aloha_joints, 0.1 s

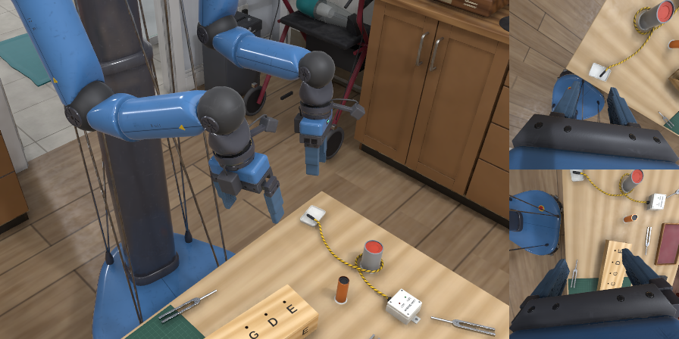R joints -22 11 104 10 -105 93, 480 -18 225, 9 21 -97, 92 36 16, 94. L joints 6 -15 116 3 -92 -153, 376 236 138, 16 -4 -99, 54 -83 12, 50. Torso joints 830. Base. Camera 1063 -446 915, -62 46 -64, 59 81 0
[0.112, -0.257, 2.020, 0.057, -1.611, -2.667, 0.54, -0.377, 0.189, 1.807, 0.170, -1.831, 1.615, 1.00, 0.830, 0.000, 0.000, 0.000]

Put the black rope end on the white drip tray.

done
